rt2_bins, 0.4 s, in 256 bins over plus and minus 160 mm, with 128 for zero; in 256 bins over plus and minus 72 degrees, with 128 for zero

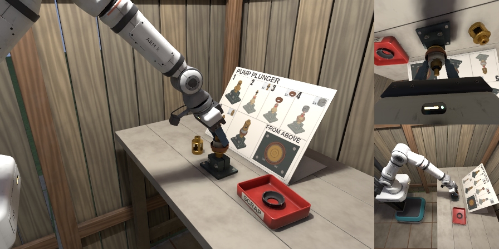R 730 -51 111, 50 -4 -87, 8 100 0, 42. Camera 304 -634 463, 43 81 -39, 88 -47 -1

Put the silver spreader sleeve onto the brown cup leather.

0 129 128 128 128 128 128 123
